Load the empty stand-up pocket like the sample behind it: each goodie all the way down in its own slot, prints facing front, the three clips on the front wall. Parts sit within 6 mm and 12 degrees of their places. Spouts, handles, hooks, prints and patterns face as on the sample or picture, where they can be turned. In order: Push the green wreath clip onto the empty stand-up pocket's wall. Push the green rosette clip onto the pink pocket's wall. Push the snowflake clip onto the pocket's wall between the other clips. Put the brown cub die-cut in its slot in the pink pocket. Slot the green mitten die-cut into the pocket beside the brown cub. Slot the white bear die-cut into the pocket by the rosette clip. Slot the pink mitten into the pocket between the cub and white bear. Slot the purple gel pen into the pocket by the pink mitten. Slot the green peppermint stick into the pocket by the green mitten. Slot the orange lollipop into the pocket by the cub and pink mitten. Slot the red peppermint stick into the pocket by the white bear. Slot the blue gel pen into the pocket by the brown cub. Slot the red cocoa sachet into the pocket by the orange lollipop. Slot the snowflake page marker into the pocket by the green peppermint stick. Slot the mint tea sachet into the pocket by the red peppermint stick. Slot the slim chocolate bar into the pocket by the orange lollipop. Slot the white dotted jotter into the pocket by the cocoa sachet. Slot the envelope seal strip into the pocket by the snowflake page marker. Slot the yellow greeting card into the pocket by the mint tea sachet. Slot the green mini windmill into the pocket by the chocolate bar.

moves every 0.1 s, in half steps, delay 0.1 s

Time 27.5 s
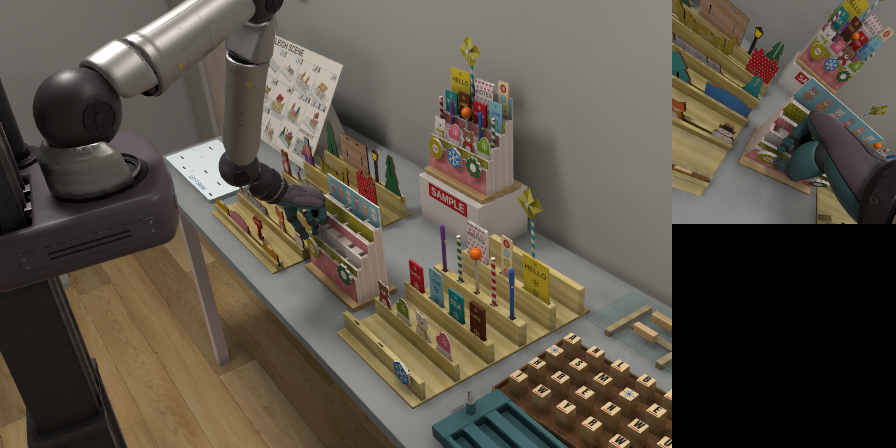C531 R459703584505600502589494545003t515533625i516559627m507544572r490541563l478540557e456571551

R525466412r500500502
R536476393r500500502e551474435
R547488380e558486427
R551498380r500499501e560496423
R554506380e557506420
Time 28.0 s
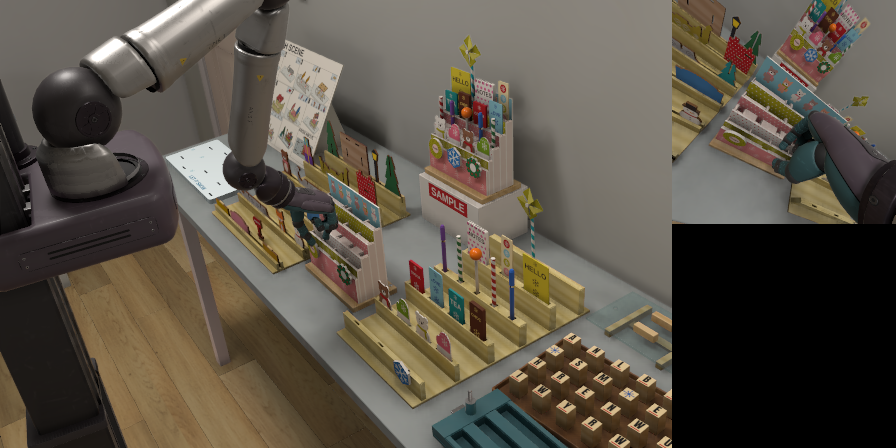C531 R466697565505600503589494545007t515531625i515562626m507544574r490541565l478539559e464564541

R554514380e556510419
R555518379e554518413
R553520378
R553522378
R551522380
